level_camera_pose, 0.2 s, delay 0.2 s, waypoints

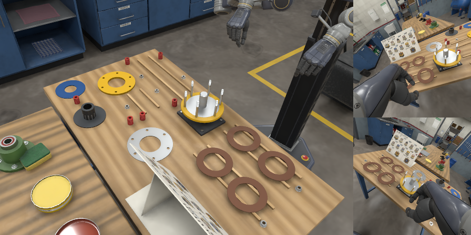R 298 629 1116, 16 97 -17, -65 -2 -76, 6, tips 15 31 124, 16 60 125, 6 44 74, -10 40 66, -21 39 60. L 475 610 887, -19 97 14, 68 3 73, 8, tips 15 -29 124, 16 -60 125, 6 -44 74, -10 -40 66, -21 -39 60. Base. Camera 896, 3 70 72, 100 -4 0
R575657529516597483435498424006t500500500i500500500m500500500r500500500l500500500 L619652472481597514568503573008t500500500i500500500m500500500r500500500l500500500 B500500500

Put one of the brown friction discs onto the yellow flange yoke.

R599664511526593474436496423005t499501501i499501501 L631664479472593522569504573005t500497500i500499500
